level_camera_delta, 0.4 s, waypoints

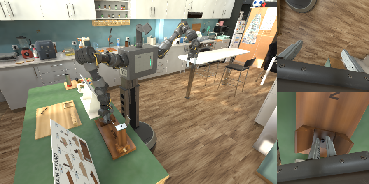R -238 731 876, 1 100 1, -54 1 -84, 17. L 548 448 1423, 0 100 0, 78 0 62, 110. Base. Camera 1638, 0 48 88, 100 -1 0

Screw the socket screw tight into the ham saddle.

R499500501499399500483 L500501500 B500500500
